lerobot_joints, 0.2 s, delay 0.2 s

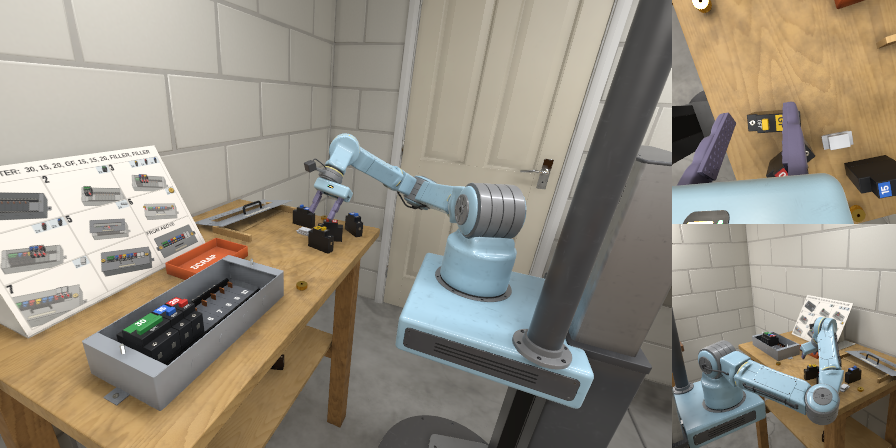R joints 66 103 113 122 -107 97 121, 490 -27 1021, 17 59 -79, 98 -13 12, 50. Torso joints 595. Camera 104 747 1325, 35 -86 -37, -91 -40 6
{"j1.pos": 66.1, "j2.pos": 103.4, "j3.pos": 113.3, "j4.pos": 122.1, "j5.pos": -106.5, "j6.pos": 97.0, "j7.pos": 120.9, "grip.pos": 70, "t1.pos": 594.7}

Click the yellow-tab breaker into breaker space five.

{"j1.pos": 68.5, "j2.pos": 104.3, "j3.pos": 111.7, "j4.pos": 119.6, "j5.pos": -102.1, "j6.pos": 96.2, "j7.pos": 122.9, "grip.pos": 70, "t1.pos": 595.2}
